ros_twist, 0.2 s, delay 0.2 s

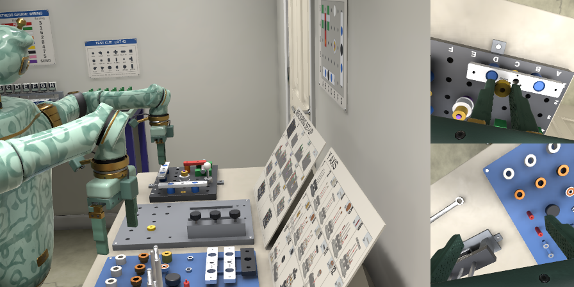R 447 -238 168, 0 0 -100, 17 99 0, 110. L 345 529 74, 0 -1 -100, -12 99 -1, 21. Base. Camera 785 -1147 599, -15 95 -27, 99 14 -6

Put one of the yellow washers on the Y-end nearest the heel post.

right_twist: {linear: {x: 0.000, y: 0.000, z: 0.000}, angular: {x: 0.00, y: 0.00, z: 0.00}}
right_gripper: {position: 0.110}
left_twist: {linear: {x: -0.002, y: 0.001, z: -0.010}, angular: {x: 0.00, y: 0.00, z: 0.00}}
left_gripper: {position: 0.000}
cmd_vel: {linear: {x: 0.000, y: 0.000}, angular: {z: 0.00}}
